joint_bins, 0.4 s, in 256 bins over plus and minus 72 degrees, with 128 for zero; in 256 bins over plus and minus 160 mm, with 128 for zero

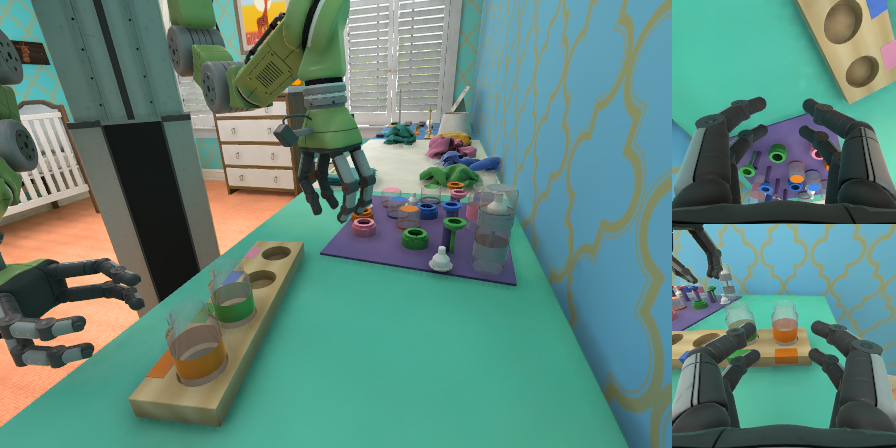R joints -1 -6 18 63 -109 67 150, 551 19 96, 51 85 -14, 86 -52 0, 61, tips 18 -38 147, 18 38 147, -18 38 147, -18 -38 147. L joints 18 -13 64 59 49 -136 55, 489 335 144, 4 5 -100, -93 -37 -6, 40, tips 18 28 146, 18 -28 147, -18 -28 147, -18 27 146. Torso joints 720. Base. Camera 925 160 322, -85 33 -40, 38 92 -5

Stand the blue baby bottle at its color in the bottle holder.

128 128 128 128 128 128 128 123 128 128 128 128 128 128 128 128 128 128 128 128 149 135 121 127 123 134 106 81 128 128 128 128 128 128 128 128 128 128 128 128 128 128 128 128
